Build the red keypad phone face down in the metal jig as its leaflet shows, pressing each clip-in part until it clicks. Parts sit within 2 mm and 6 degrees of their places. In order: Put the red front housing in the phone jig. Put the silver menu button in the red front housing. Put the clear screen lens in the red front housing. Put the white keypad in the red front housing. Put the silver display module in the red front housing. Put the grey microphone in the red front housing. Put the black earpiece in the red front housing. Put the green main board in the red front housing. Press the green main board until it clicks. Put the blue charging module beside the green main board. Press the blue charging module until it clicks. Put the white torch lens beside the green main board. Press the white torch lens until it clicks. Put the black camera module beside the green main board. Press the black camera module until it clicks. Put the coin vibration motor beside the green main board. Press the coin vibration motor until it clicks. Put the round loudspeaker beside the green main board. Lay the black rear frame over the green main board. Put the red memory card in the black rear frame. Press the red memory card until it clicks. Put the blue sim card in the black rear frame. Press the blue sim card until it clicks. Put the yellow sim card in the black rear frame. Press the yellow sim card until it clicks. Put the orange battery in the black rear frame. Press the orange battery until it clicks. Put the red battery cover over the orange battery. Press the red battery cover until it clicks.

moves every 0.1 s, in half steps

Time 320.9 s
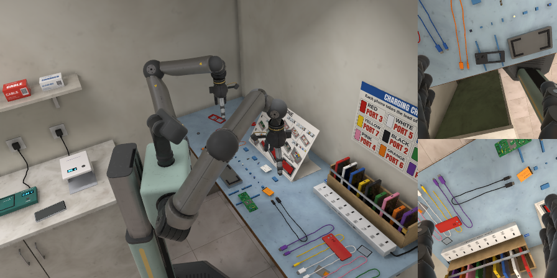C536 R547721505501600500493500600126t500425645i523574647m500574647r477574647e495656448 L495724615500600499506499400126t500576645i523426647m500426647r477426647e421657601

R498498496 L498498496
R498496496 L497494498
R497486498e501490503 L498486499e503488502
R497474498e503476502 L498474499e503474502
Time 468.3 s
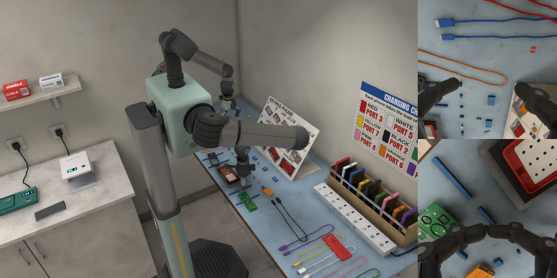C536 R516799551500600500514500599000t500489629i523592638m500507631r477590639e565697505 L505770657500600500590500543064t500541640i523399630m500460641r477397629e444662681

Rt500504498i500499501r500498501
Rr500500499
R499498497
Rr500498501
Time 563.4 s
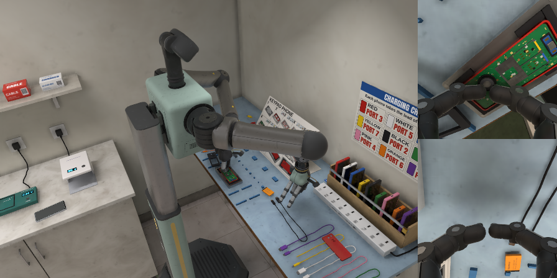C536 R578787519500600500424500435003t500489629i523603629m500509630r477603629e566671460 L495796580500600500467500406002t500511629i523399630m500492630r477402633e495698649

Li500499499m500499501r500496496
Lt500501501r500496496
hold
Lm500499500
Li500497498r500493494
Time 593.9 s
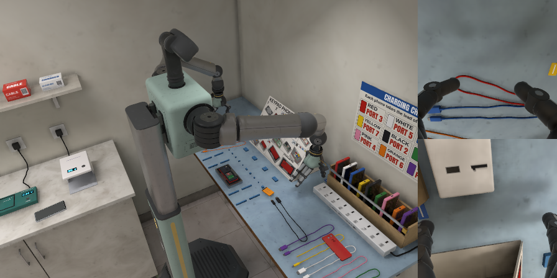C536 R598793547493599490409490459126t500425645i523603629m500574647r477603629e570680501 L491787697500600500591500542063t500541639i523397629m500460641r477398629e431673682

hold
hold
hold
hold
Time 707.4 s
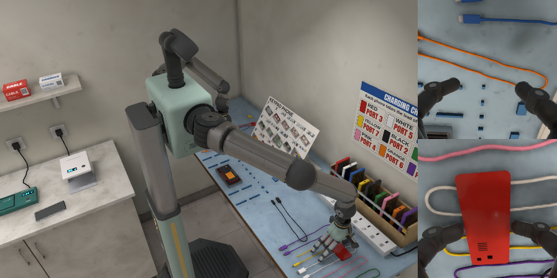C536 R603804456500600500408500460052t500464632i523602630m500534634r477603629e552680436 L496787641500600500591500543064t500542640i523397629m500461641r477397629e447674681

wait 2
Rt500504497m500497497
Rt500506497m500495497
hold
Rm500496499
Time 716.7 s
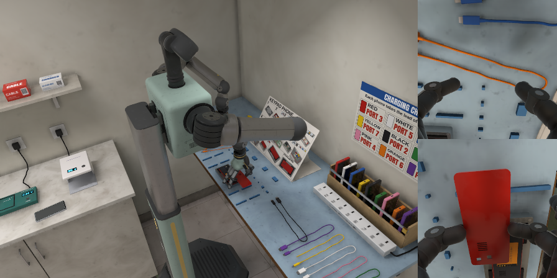C536 R511793559500600500410500457044t500468629i523578645m500530631r477585643e564692513 L496787642500600500591500543064t500542640i523397629m500461641r477397629e447674681

R432504572e456498608
R435506567e452490602
R448508554e455500576
R464508537
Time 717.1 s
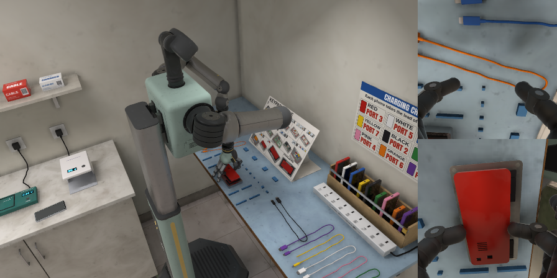C536 R498795573500600500410500457044t500468629i523578645m500530631r477585643e554692535 L495787642500600500591500543064t500542640i523397629m500461641r477397629e447674681

R482504517
R494502503
hold
hold
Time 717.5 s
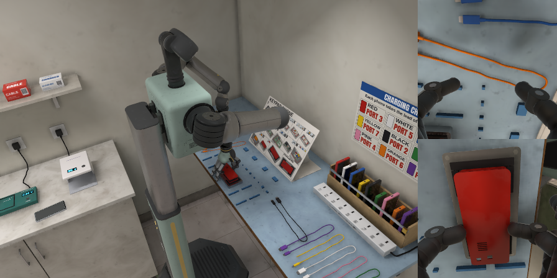C536 R497796575500600500410500457044t500468629i523578645m500530631r477585643e552693537 L496787642500600500591500542064t500542640i523397629m500461641r477397629e447674681

hold
hold
hold
R500500496
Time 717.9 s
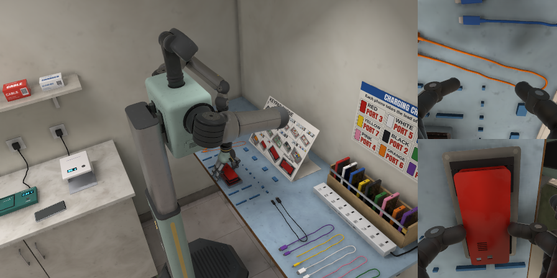C536 R497796575500600500410500457044t500468629i523578645m500530631r477585643e552693537 L495787642500600500590500543064t500542640i523397629m500461641r477397629e447674681

R501500494
hold
hold
hold
R499502502496500507500
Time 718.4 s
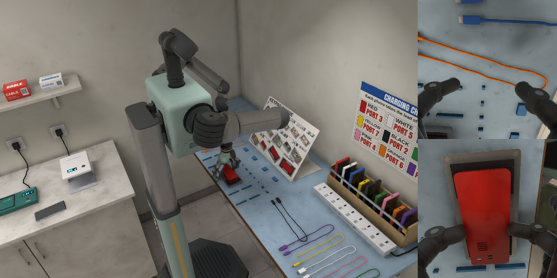C536 R497796574500600501410500457044t500468629i523578645m500530631r477585643e552694537 L496787642500600500591500543064t500542640i523397629m500461641r477397629e447674681

R500504504492500514500
R501506503494500511500
R500506500
hold
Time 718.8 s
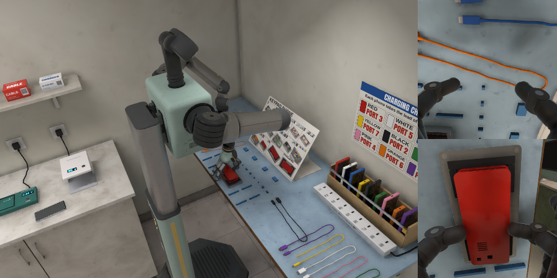C536 R497797575493600496410492457044t500468629i523578645m500530631r477585643e553695535 L496787642500600500591500543064t500542640i523397629m500461641r477397629e447674681

hold
R497500496
R496500495
R496500495504500493500
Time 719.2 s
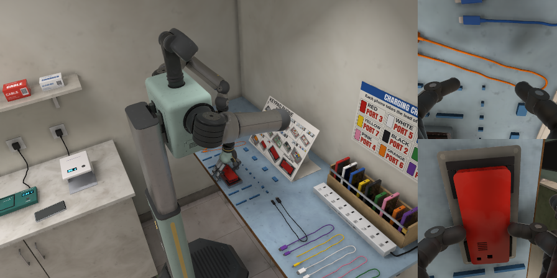C536 R497798575493600497410492457044t500468629i523578645m500530631r477585643e553695535 L496787642500600500591500543064t500542640i523397629m500461641r477397629e447674681

R496502495507500488500
R497504496505500491500
R499504497503500495500
hold
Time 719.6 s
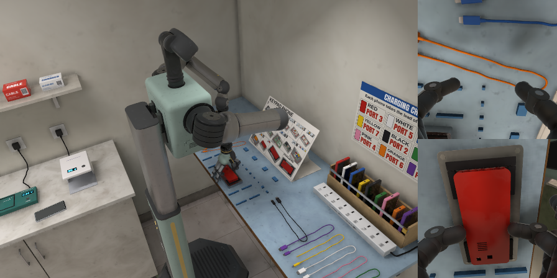C536 R497798575500600500410500457044t500468629i523578645m500529631r477585643e551695537 L495787642500600500591500543064t500542640i523397629m500461641r477397629e447674681

R499500497
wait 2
Rt500502499m500496499r500502499
Rt500501500m500499500r500501500
Rt500499501m500501500
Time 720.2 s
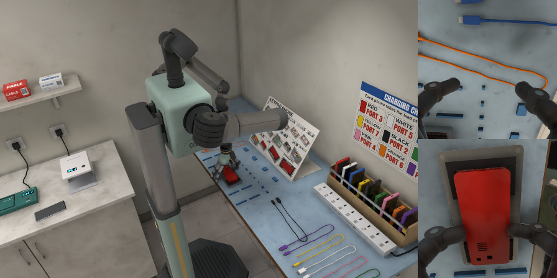C536 R497798575500600500410500457044t500467629i523578645m500529631r477585643e551695537 L496787642500600500591500543064t500542640i523397629m500461641r477398629e447674681

hold
Rt500499502m500502500r500499500
Rt500498503i500502499m500503501r500501500
Rt500498504i500503499m500503502r500502499
Rt500498503
hold
Ri500502499r500501499
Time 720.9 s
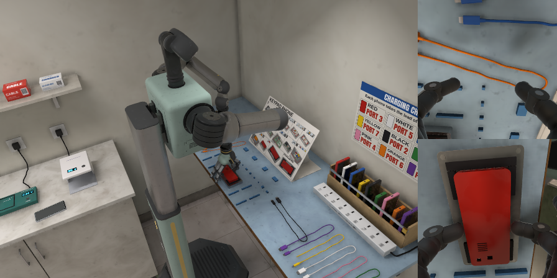C536 R497799575500600500410500457051t500464634i523581643m500533632r477587641e551695537 L496787642500600500591500543064t500542640i523397629m500461641r477397629e447674681

R499494497t500500499i500511494m500501501r500508495
R499488497t500500498i500516490r500510493
R499482497t500504495i500519487m500496498r500516487
R500480496t500507496m500492498
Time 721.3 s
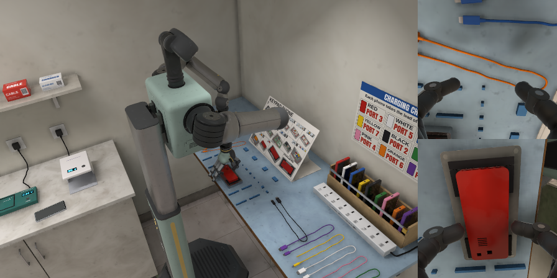C536 R497796575500600500410500457049t500466631i523598633m500532632r477596635e552694537 L496787642500600500591500543064t500542640i523397629m500461641r477398629e447674681

R501484494t500510497m500489498
R500492496t500500501m500499499r500505495
Rt500507496i500497502m500489494r500503498
Rt500496499i500501499m500497499r500505496
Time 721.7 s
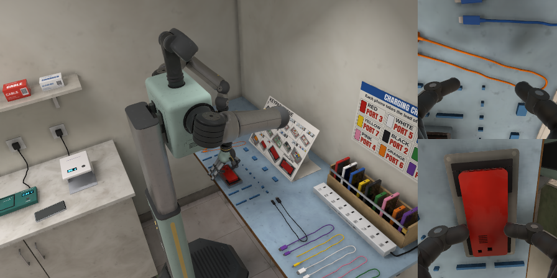C536 R497794574500600500410500457033t500472629i523600631m500523629r477599633e552693537 L496787642500600500591500543064t500542640i523397629m500461641r477398629e447674681

Rt500500499
Rt500502501m500501503
Rt500503500i500501500m500497500
Rt500510497i500496504m500486494r500498501
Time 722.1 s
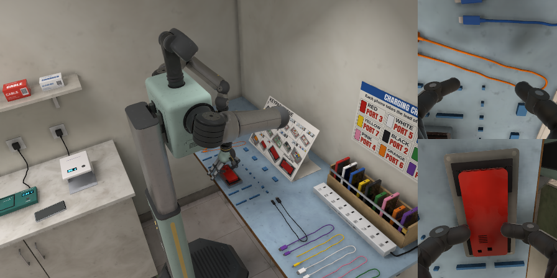C536 R497794574500600500410500457030t500473629i523603629m500521630r477601630e552693537 L496787642500600500591500543064t500542640i523397629m500461641r477397629e447674681

R499504497t500503500i500499500m500500501r500501499
R499514497t500503499m500498499r500501499
R499518497t500500501i500503497m500507503r500504496
R499514497
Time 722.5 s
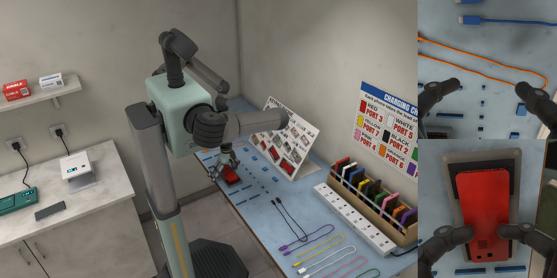C536 R497797574500600500410500457024t500477628i523599633m500518629r477600632e552695537 L496787642500600500591500543064t500542640i523397629m500461641r477397629e447674681

R499510497i500504496r500504496
R499508497i500504496m500502501r500504496
R499506497r500504496
Rt500499501
hold
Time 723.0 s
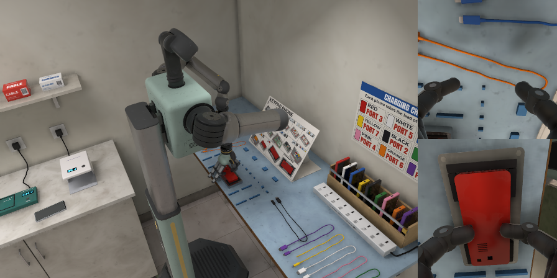C536 R497799574500600500410500457027t500477628i523599632m500521630r477599633e551696537 L496787642500600500591500543064t500542640i523397629m500461641r477397629e447674681

Rm500502501
Rt500499502
R499494497m500502502r500504496
R499476497
R499470497m500501501
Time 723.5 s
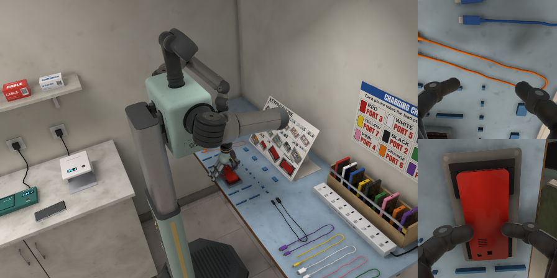C536 R497796574500600500410500457030t500476630i523599632m500523631r477599633e552695537 L496787642500600500591500542064t500542640i523397629m500461641r477397629e447674681

R499482497t500500499m500499500r500504496
Rm500499499
hold
Rr500504496
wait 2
R505474487t500497500m500504500
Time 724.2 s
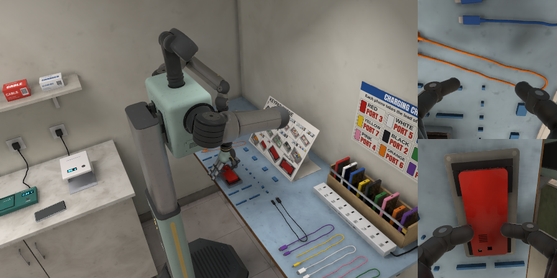C536 R497794575500600500410500457028t500476629i523599632m500522631r477598633e552693537 L496787642500600500591500543064t500542640i523397629m500461641r477397629e447674681

R515450472t500493500m500508500r500504496e524446490
R529442450t500490501m500510501e536422476
R538442429t500488506m500511506e543436448
R545446420t500487510m500512510r500506494e550446424
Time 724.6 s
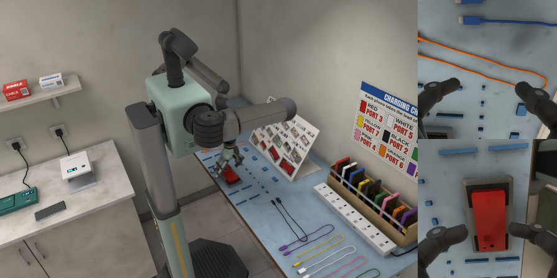C536 R501784567500600500410500457042t500470629i523599632m500530631r477598633e560680530 L496787642500600499591500543064t500542640i523397629m500461641r477397629e447674681

R547454416t500488514m500509512
R538466429m500508509
R528476447m500504505r500504496
R514488474
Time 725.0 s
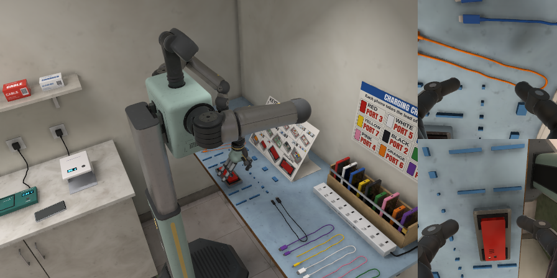C536 R512775549500600501410500457070t500455644i523599632m500543645r477599632e567672514 L496787641500600500591500543064t500542640i523397629m500461641r477397629e447674681

R505496491
hold
hold
Rr500504496
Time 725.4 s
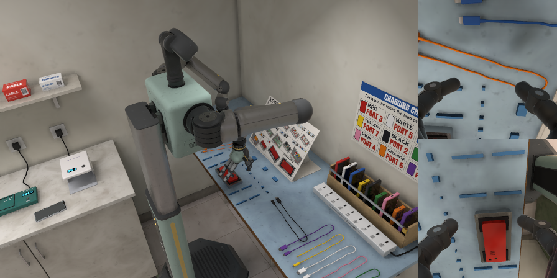C536 R512774549500600500410500457071t500455645i523599632m500543645r477598633e568672513 L495787642500600499590500543064t500542640i523397629m500461641r477397629e447674681

Rt500500499
hold
hold
Rr500504496
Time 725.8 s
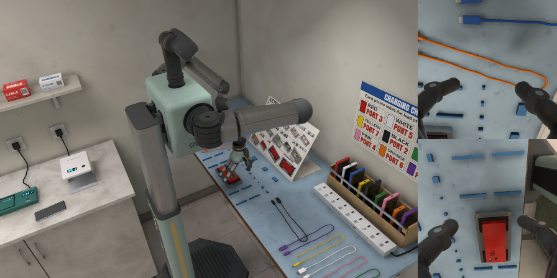C536 R512774549500600500410500457070t500455644i523599632m500543645r477598633e568672513 L496787642500600500591500542064t500542640i523397629m500461641r477397629e447674681

hold
hold
hold
Rr500504496
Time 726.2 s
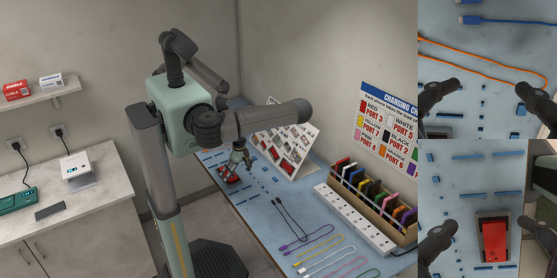C536 R512774549500600500410500457071t500455644i523599632m500543645r477598633e568672513 L496787642500600500591500543064t500542640i523397629m500461641r477397629e447674681

hold
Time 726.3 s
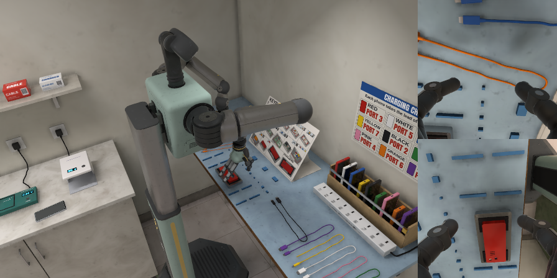C536 R512774549500600500410500457071t500455644i523599632m500543645r477598633e568672513 L496787642500600500591500543064t500542640i523397629m500461641r477397629e447674681

Rr500506494
hold
hold
Rr500504496
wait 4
Rr500504496
hold
hold
hold
Rr500504496
hold
hold
hold
Rr500506494
hold
Rr500504496
Rr500504496
done
